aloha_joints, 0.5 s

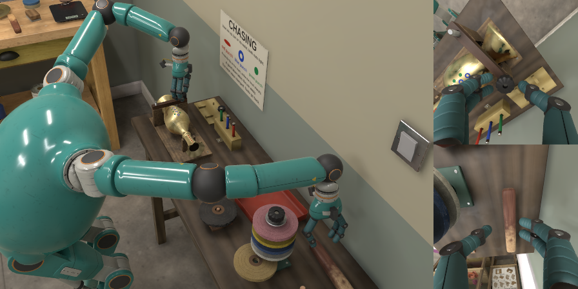R joints 125 77 -106 45 104 -85 -4, 610 -572 99, 0 -19 -98, 100 -7 1, 46, tips 0 -32 145, 12 31 146, -12 31 147. L joints 147 75 -108 105 -66 79 97, 510 212 131, 0 0 -100, 72 70 0, 42, tips 0 30 145, 12 -30 146, -12 -29 146. Torso joints 339. Base. Camera 3 -1144 1092, 33 69 -64, 90 -43 1
[2.560, 1.308, -1.891, 1.828, -1.148, 1.383, 1.690, 0.33, 0.000, 0.030, 0.145, 0.012, -0.030, 0.146, -0.012, -0.029, 0.146, 2.187, 1.347, -1.852, 0.784, 1.813, -1.487, -0.065, 0.37, 0.000, -0.032, 0.145, 0.012, 0.031, 0.146, -0.012, 0.031, 0.147, 0.339, 0.000, 0.000, 0.000]

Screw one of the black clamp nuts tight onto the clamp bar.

[2.661, 1.286, -2.026, 1.831, -1.104, 1.328, 2.727, 0.33, 0.000, 0.030, 0.145, 0.012, -0.030, 0.146, -0.012, -0.029, 0.146, 2.189, 1.348, -1.852, 0.784, 1.812, -1.489, -0.065, 0.37, 0.000, -0.033, 0.145, 0.012, 0.031, 0.147, -0.012, 0.031, 0.147, 0.339, 0.000, 0.000, 0.000]
